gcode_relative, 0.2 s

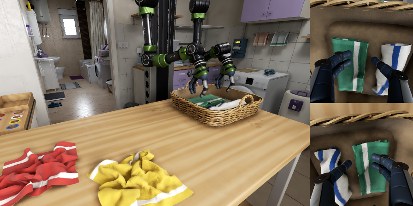R 484 -114 988, -8 0 -100, -100 1 8, 46, tips 0 -31 145, 12 31 146, -12 31 146. L 487 104 987, -9 0 -100, 100 -1 -9, 46, tips 0 32 146, 12 -31 147, -12 -31 147. Base. Camera 1113 -761 1263, -81 47 -36, 50 86 0

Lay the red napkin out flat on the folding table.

T1 G91 G1 X1.4 Y-3.2 Z19.7 A0.1 B-1.0 C-1.2 S45.6
T2 G91 G1 X1.3 Y-3.0 Z19.8 A0.1 B-1.0 C0.0 S46.3
